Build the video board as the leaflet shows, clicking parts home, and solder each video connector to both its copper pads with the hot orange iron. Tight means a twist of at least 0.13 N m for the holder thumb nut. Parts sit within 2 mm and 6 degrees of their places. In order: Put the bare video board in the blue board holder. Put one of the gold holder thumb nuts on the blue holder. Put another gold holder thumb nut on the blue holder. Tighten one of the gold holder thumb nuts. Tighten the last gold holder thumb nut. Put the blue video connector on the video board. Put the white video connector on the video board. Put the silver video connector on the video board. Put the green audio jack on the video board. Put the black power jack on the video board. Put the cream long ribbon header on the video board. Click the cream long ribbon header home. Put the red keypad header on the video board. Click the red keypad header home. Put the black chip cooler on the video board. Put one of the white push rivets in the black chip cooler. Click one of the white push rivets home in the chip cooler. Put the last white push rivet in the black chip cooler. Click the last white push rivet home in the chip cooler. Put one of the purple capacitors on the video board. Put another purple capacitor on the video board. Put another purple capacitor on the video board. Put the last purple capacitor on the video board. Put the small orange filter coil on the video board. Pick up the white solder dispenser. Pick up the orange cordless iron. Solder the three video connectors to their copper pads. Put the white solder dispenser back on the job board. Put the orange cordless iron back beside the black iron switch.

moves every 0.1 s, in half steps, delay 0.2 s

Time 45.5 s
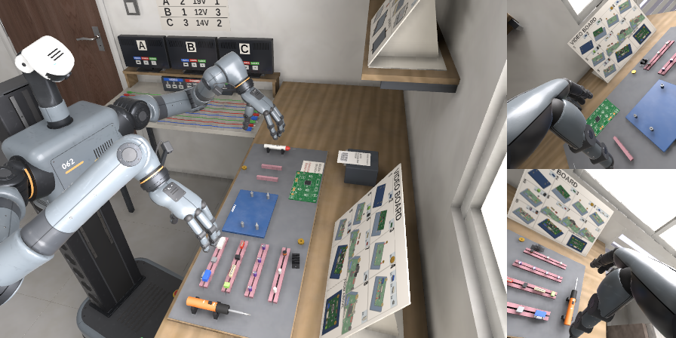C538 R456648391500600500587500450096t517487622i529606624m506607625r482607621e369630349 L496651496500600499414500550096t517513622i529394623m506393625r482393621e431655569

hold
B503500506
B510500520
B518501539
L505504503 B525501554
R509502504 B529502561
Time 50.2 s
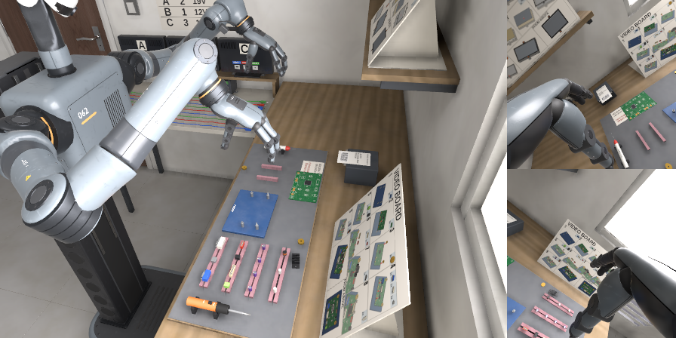C538 R491610416500600500597500475096t517487622i529606623m506593624r483598622e418593353 L502613528500600499403500526096t517513622i529394623m506393625r482393621e420617581

Rm500485469r501477454
hold
Rm500499496
hold
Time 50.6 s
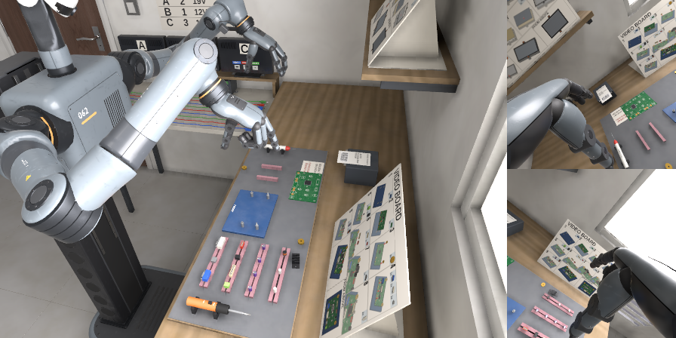C538 R491610416500600500597500475071t517487622i529605624m506545579r487540576e418593353 L502613528500600499403500526096t517513622i529394623m506393625r482393621e420617581

R498500502
R499504508506500501500
R499510518512500500500
R497514529520500500500e499512496
R494518544531500503500e495508493
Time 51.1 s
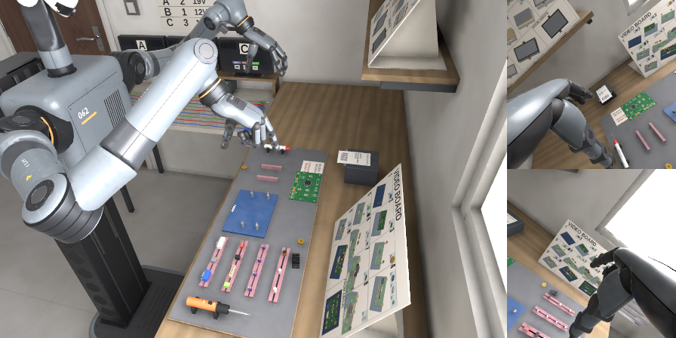C538 R491610416500600501597500475071t517487622i529605624m506544575r487541567e418593353 L502613528500600499403500526096t517513622i529394623m506393625r482393621e420617581

R491520554540500505500e493516493
R487520565548502506500e493526495
R483516574557506510500e493528497
R478510581566510515500e491534496
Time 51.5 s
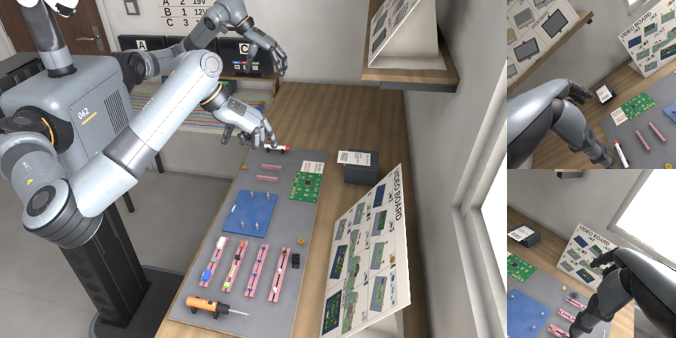C538 R490614425498598519597506476071t517487622i529605624m506544575r487541567e418596352 L502613528500600499403500526096t517513622i529394623m506393625r482393621e420617581

R477498585575512521500e489536494
R474486584582516528500e484540493
R475468578592522536500e483540495
R481456566598528545500e479546494 L500500498
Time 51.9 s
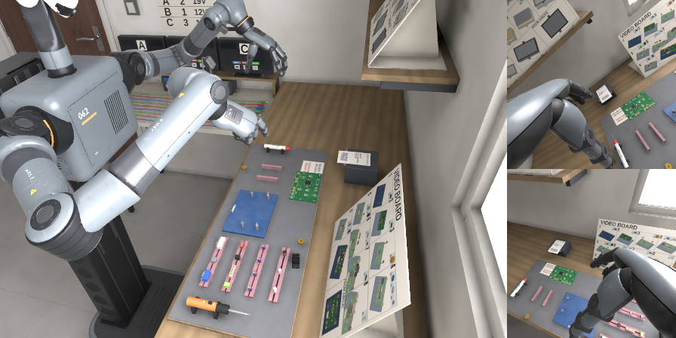C538 R485616445491576565593529478071t517487622i529605624m506544575r487541567e416603351 L502613528500600499403500526096t517513622i529394623m506393625r482393621e420618581

R492444548601532555500e477550494
R505436528607536564500e473552495
R519432503611538574500e471552497
R532432476615538585500e469552499
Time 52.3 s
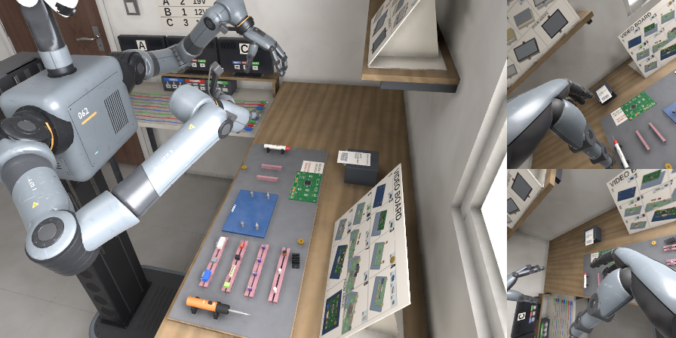C538 R481606460491522597577563492071t517487622i529605624m506544575r487541567e412612350 L502613528500600499403500526096t517513622i529394623m506393625r482393621e420617581

R544442451621536594500e467552500
R556464427624536600500e466552502
R565500407625536606500e462552503
R568540392627538609500 L500500500
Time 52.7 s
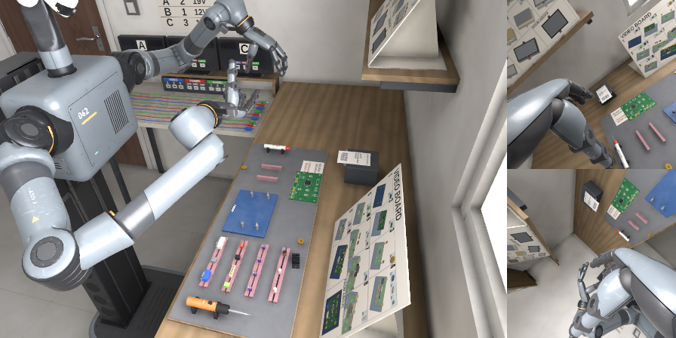C538 R489587456536443574528582550071t517487622i529605624m506544575r487541567e406622349 L502613528500600499403500526096t517513622i529394623m506393625r482393621e420617581

R563582389625538610500
R548620392623540608500
R527650402619544609500e457542508
R505666414610548602500e458534505
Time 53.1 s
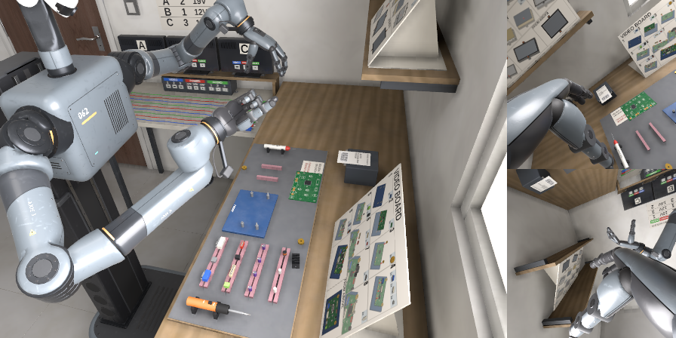C538 R506595432592462504504520598071t517487622i529605624m506544575r487541567e398632350 L502613528500600499403500526096t517513622i529394623m506393625r482393621e420617581

R488662423596552593500
R477644431578550584500
R471624442558542575500e479518508
R469606453540532564500e486518511
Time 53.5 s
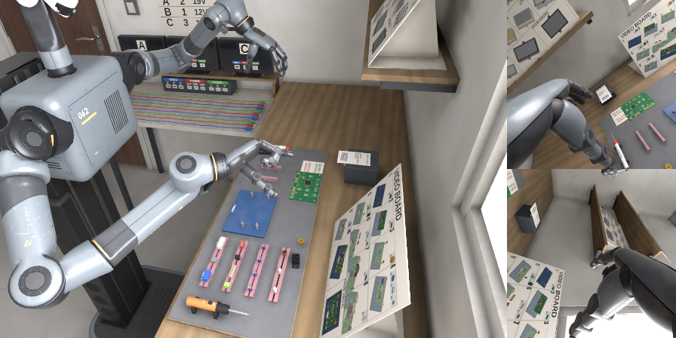C538 R508631412585547474546459579071t517487622i529605624m506544575r487541567e389640351 L502613528500600499403500526096t517513622i529394623m506393625r482393621e420617581

R467592461526520556500e490516510
R468576469519510549500e493514507
R468564479516504544500e497512509
R467554488513502538500e497510509
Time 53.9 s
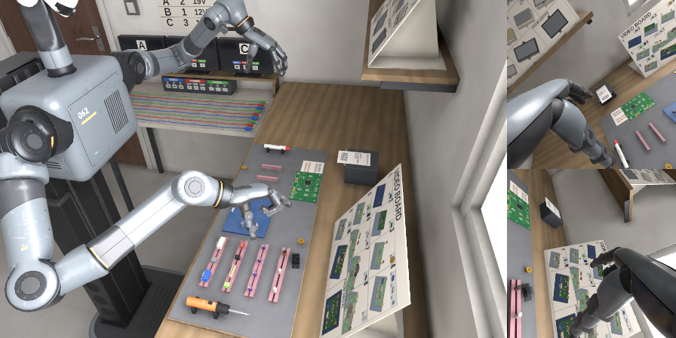C538 R500657401545587481581469550071t517487622i529605624m506544575r487541567e385644353 L502613528500600499403500526096t517513622i529394623m506393625r482393621e420617581

R466546492512498534500e495508507
R467538498513496528500e495508505
R470528501512496524500e496506503
R476520502510496521500e498504502
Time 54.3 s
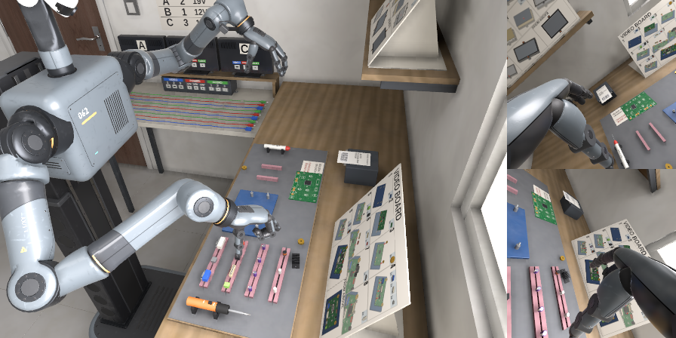C538 R492670398517598491587489547071t517487622i529605624m506544575r487541567e384646355 L502613528500600499403500526096t517513622i529394623m506393625r482393621e420617581

R480516502507498515500e499504504
R486510501506498509500
R492504501503498506500
hold
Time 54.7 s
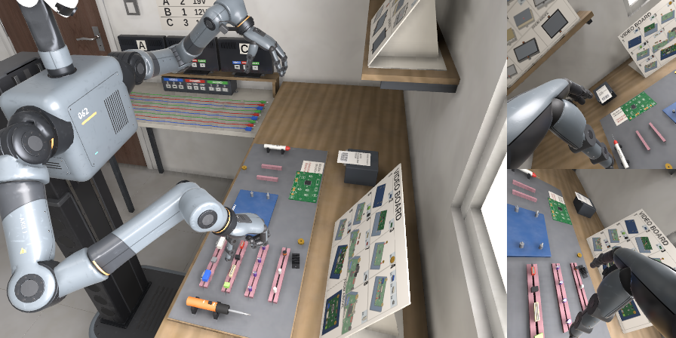C538 R487675399503600498587498549071t517487622i529605624m506544575r487541567e383647356 L502613528500600499403500526096t517513622i529394623m506393625r482393621e420617581

R500500500
hold
hold
hold
Lm500508500r500502501
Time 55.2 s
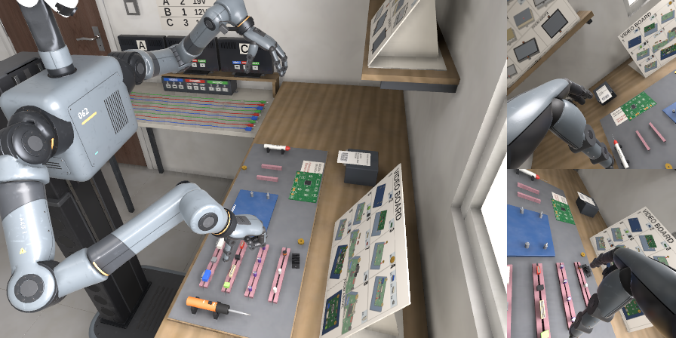C538 R485676399500600500587500550071t517487622i529605624m506544575r487541567e383647356 L502613528500600499403500526096t517513622i529394623m506393625r482393621e420617581

Lm500530495r502525501
Lm500552475r505554485
Li500501500m500551455r504558459
Lm500529458r502537448
hold
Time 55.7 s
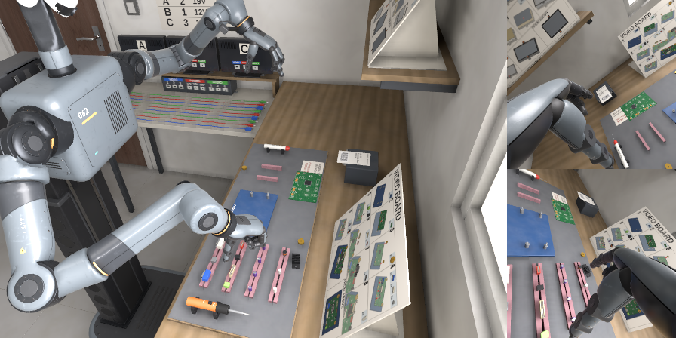C538 R485676399500600500587500550071t517487622i529605624m506544575r487541567e383647356 L502613528500600499403500526080t517513622i529394624m506438609r486436614e420617581

hold
Lr500500495
Rt500503501i499492502 L502502500t500497501i499508501
R499500496502502500500t500508502i499486502 L507514493t500492502i499514502
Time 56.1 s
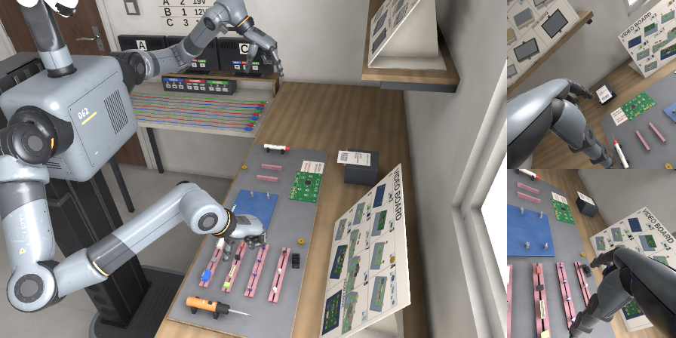C538 R485676399500600500587500550071t517487622i529605624m506544575r487541567e383647356 L502613528500600499403500526071t517513622i529395624m506456575r487460569e420617581

R497500494t500512501i499485498 L514530485500498500500t500488501i499515497
Rt500510501i499489495 L526554475498496500500t500490501i499513492
Rt500510497i500490488 L536574465498494500500t500490497i499512486
Rt500510492i499489487 L542586462498494500500t500489492i499511488
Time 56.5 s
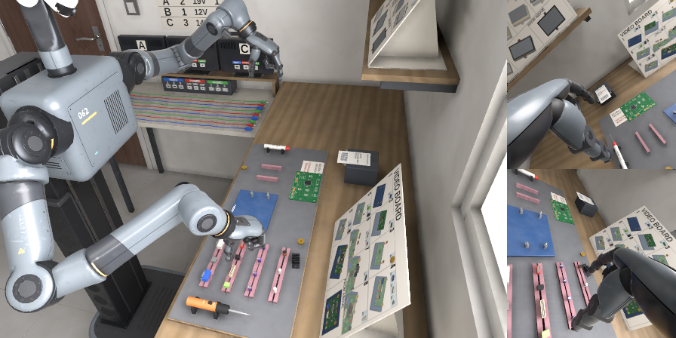C538 R485676399500600501587500549056t517495624i528591625m506544575r487541567e382647356 L503616526500600499403500525056t517505624i528409624m506456575r487460567e420618581

Rt500512486i499490490 L544588460496494499500t500488486i499510493
Rt500511487i499490496 L543590458496494499500t500489487i499505498
Rt500510492i499493499 L541588458498494498500t500490491i500503499
Rt500510497 L541588458498494498500t500496499
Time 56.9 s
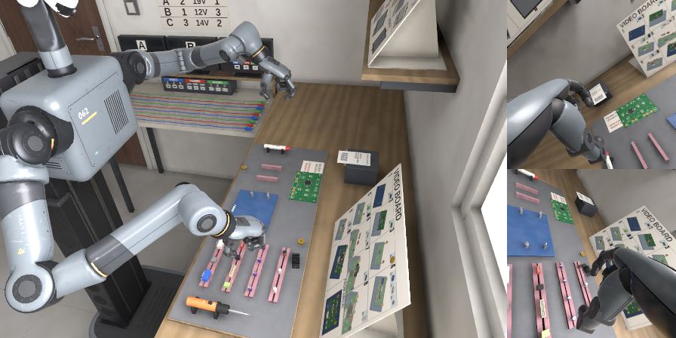C538 R485676398500600501587500549031t517512613i527575610m506544575r487541567e382647355 L513636518499600497402499521031t517488613i526426609m506456575r487460567e423619579

Rt500503498i500495498m500500499r500500499 L543590458496494499500t500495499i499509498m500500498r500500499
Rt500507498i499490496m500500497r500500497 L543590458496492499500t500498499i500502500m500501500r500501500
Rt500502500i500501500m500501500r500499500 L543592458498492498500t500497498i500502499r500501500
Rt500500501i500502501m500500501r500500501 L543590458498494498500t501490497i500507497m500500498r500500498
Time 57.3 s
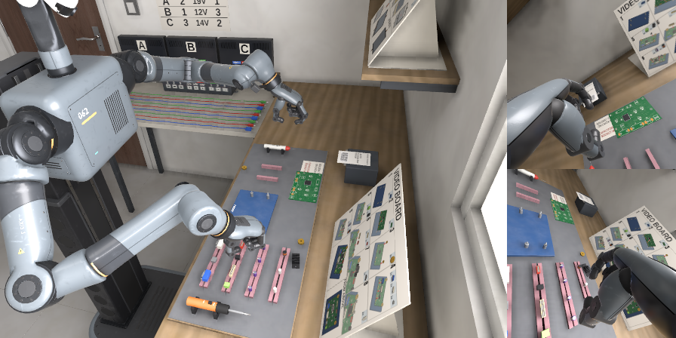C538 R485676398500600501587500549018t517521607i526567608m506544575r487541566e382647355 L522656509498600495401499516020t517480608i526432608m506456574r487460566e429626573

R500500498t500500501i501505502 L541588458496494499500t500501500i500500501m500499500r500499500
Ri500502501 L536580463496494499500t500501501i500496502
L529572470498494498500
L521562480m500500501
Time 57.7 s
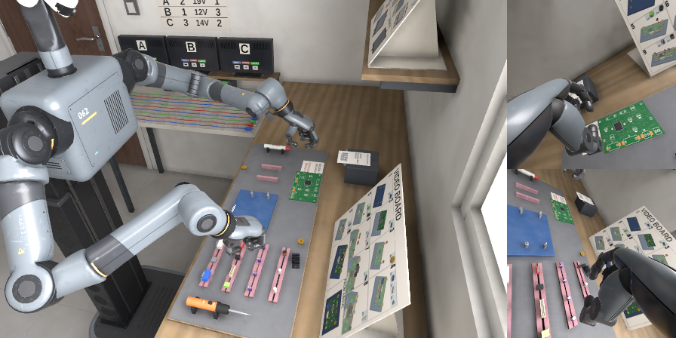C538 R485676398500600501587500549016t517523608i526568609m506544575r487541567e382647355 L531675500498600493401499511015t518476607i526434608m506456574r487460566e436636563

L514554487500498498500
L509552492
L505552495
L501552496
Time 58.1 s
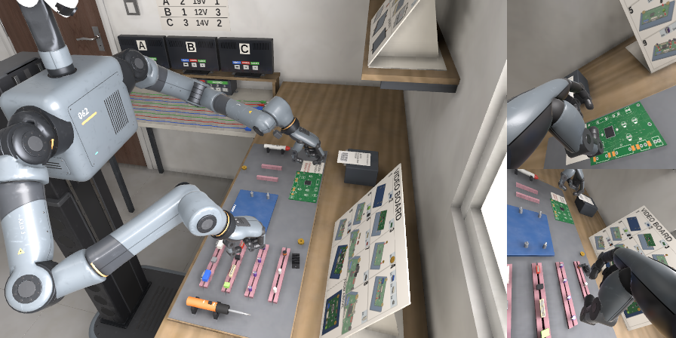C538 R485676398500600501587500549016t517524608i526569609m506544575r487541567e382647355 L535686497499600493400499509018t517477608i526430609m506456575r487459567e438642556

L500550498
L500544500
L500532500
L500518500
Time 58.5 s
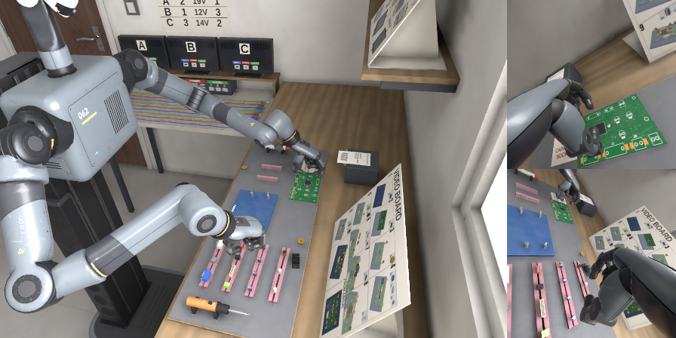C538 R485676398500600501587500549016t517524608i526569609m506544575r487541567e382647355 L536699496499600493400500509019t517477608i526430609m506456575r487459567e437646552

hold
hold
L500502500
L499512504
L499522508498498500500
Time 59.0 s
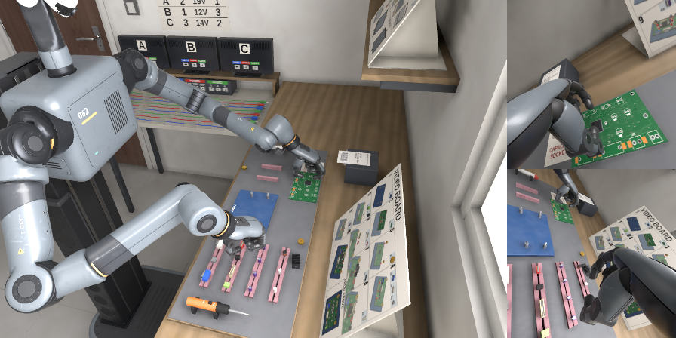C538 R485676398500600501587500549016t517524608i526569609m506544575r487541567e382647355 L536702496499600493400500509019t517477608i526430609m506456575r487459567e436647551

L499526508
L501526506
L498526502
L498520500
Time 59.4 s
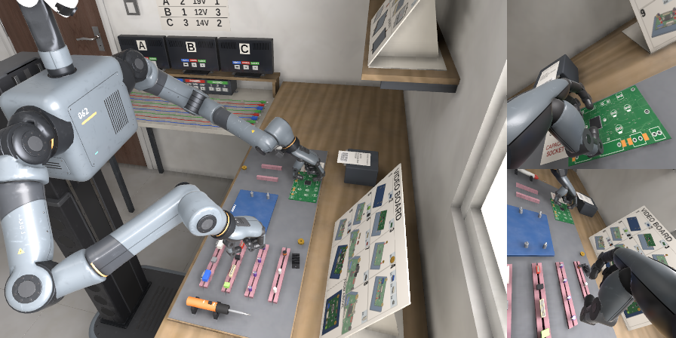C538 R485676398500600501587500549016t517524608i526569609m506544575r487541567e382647355 L536706497499600492400500508019t517477608i526430609m506456575r487459567e436648551

L500512500
hold
hold
Lt500497500i500503500
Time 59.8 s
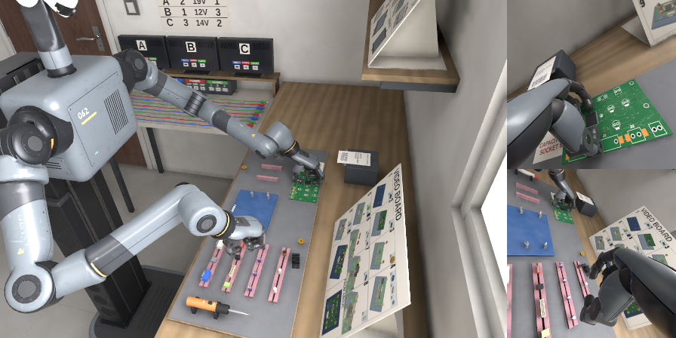C538 R485676398500600501587500549016t517524608i526569609m506544575r487541567e382647355 L536710497499600492400500508018t517478608i526430609m506456575r487459567e435649549

Lt500495500i500505500
hold
Li500505500
Li500505500
Lt500498500i500505500
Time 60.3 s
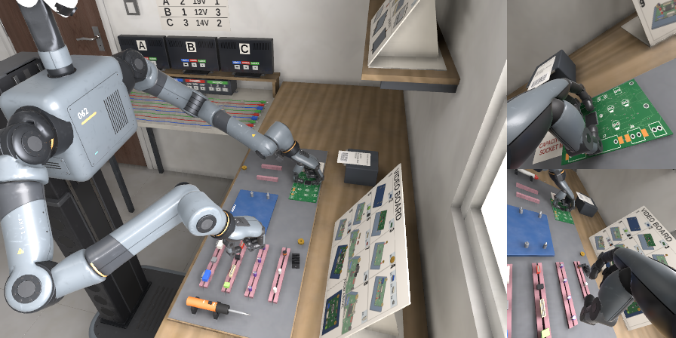C538 R485676398500600501587499549016t517524608i526569609m506544575r487541567e382647355 L536710497500600492400500508014t517475607i526433609m506456575r487459567e435649549

Lt500497500i500500501
Lt500497500i500499500
Lt500497500
Lt500497500
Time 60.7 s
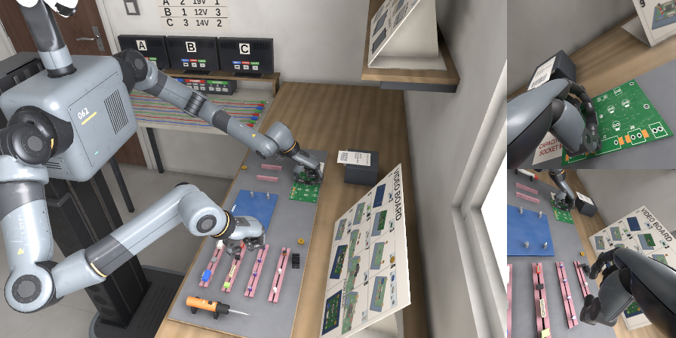C538 R485676398500600501587500549016t517524608i526569609m506544575r487541567e382647355 L536710497500600492400500508008t518472607i525438609m506456575r487459567e435649549

Lt500497500
Lt500501500i500501500
Lt500498499i500504498m500500498r500500498
Lt500495498i499507497m500500497r500500497
L500502502t501493498m500500497
L498496502m500500497r500500497
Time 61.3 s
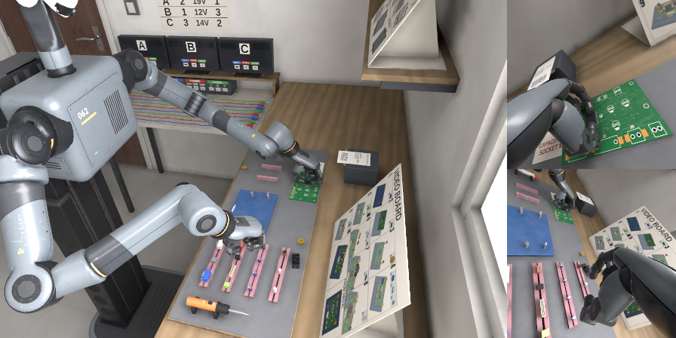C538 R485676398500600501587499549016t517524608i526569609m506544575r487541567e382647355 L536710497500600492400500508007t518470607i525437608m506456575r487459566e435649549

L498486502i500507497m500500497r500500497
L500466500m500500497
L500448498t501493497i500508497m500500497r500500497
L488426492e505478526
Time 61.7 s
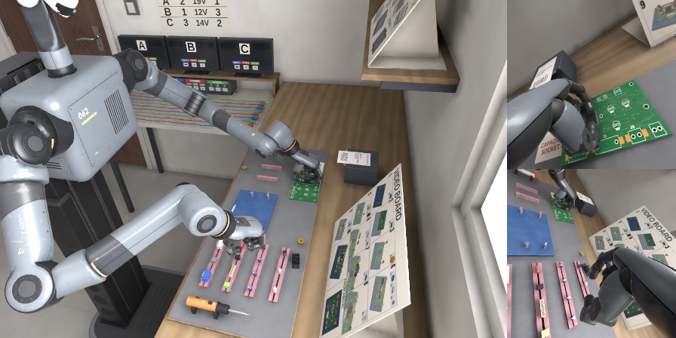C538 R485676398500600501587500549016t517524608i526569609m506544575r487541567e382647355 L536708497499600492400500508007t518470608i525438609m506456570r487459562e435649550

L475418484t501492497m500500497r500499497e499476529
L447442467
L422474449m500500497r500499498
L408494441
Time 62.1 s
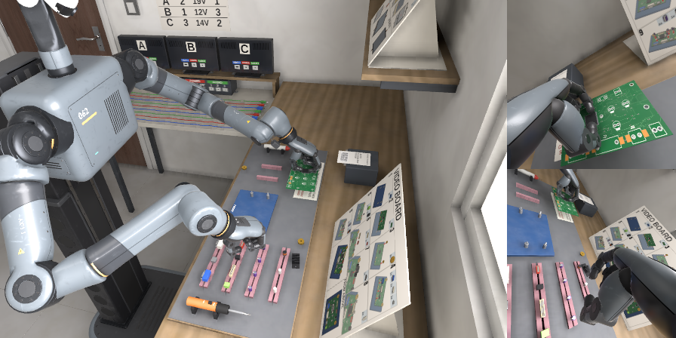C538 R485676398500600501587500549016t517524608i526569609m506544575r487541567e382647355 L532693495500600492400501508007t518470608i525438609m506456567r487459558e435645555

L408498439
L410500439
L410500439
L410500441e476522490
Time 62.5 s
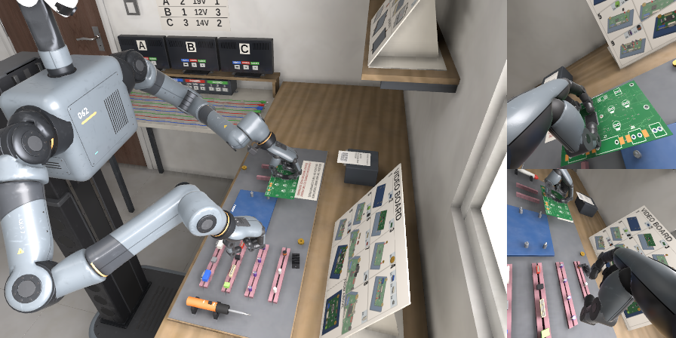C538 R485676398500600501587500549016t517524608i526569609m506544575r487541567e382647355 L513691482500600492400500508007t518470608i525438609m506456564r487458557e428649556

L411502443e479522487
L424508451
L438518460
L461528475
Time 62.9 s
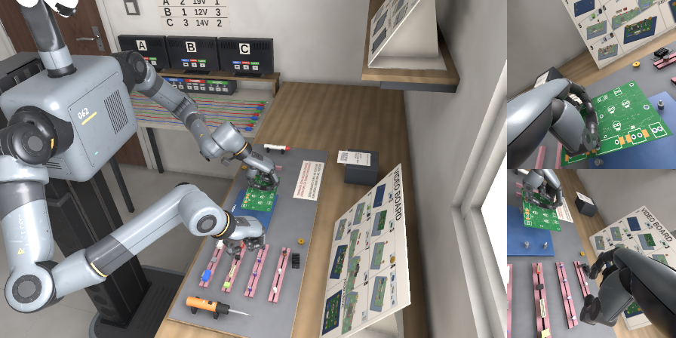C538 R485676398500600501587500549016t517524608i526569609m506544575r487541567e382647355 L494692470500600492400500508007t518470608i525438609m506456564r487458557e423654553

L483532487500500500500
L495520497
L498506500
hold
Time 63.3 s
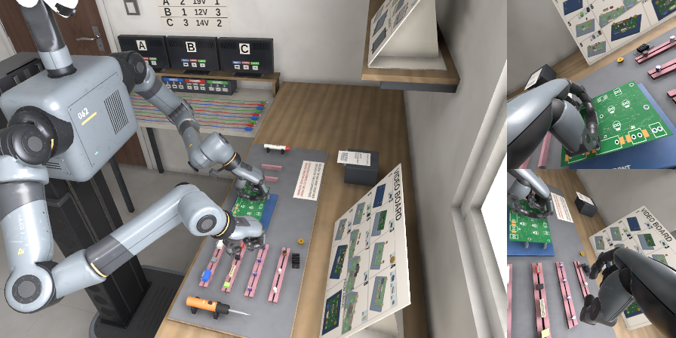C538 R485676398500600501587500549016t517524608i526569609m506544575r487541567e382647355 L486697465499600492400500508007t518470608i525438609m506456564r487458557e419658550

L500500500
hold
L500504502498502500500
L501508506496502503500
L501510508494502503500
L501510506494502503500
